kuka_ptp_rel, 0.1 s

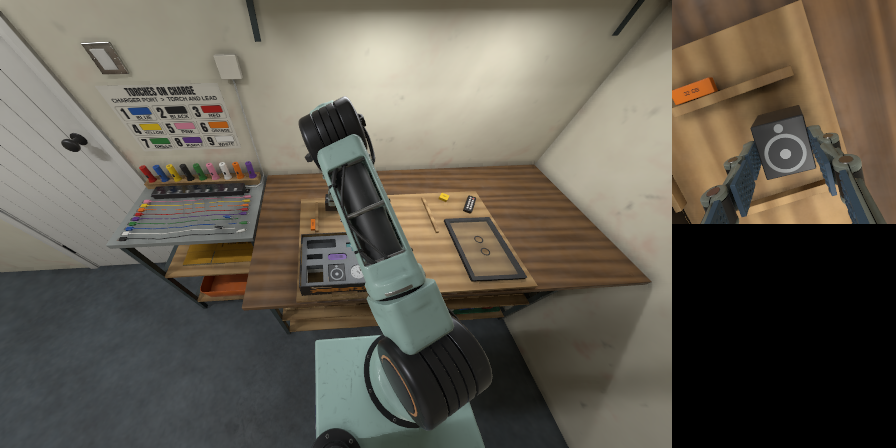R joints -22 59 -24 68 25 58 90, 649 99 90, 0 0 -100, 100 -8 0, 51. Torso joints 394. Base. Camera -3 130 724, 62 -4 -78, -7 -100 0

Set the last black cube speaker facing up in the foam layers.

PTP_REL {A1 -0.74, A2 -1.95, A3 -1.25, A4 0.19, A5 0.10, A6 1.96, A7 -0.30}
GRIP(42.7)
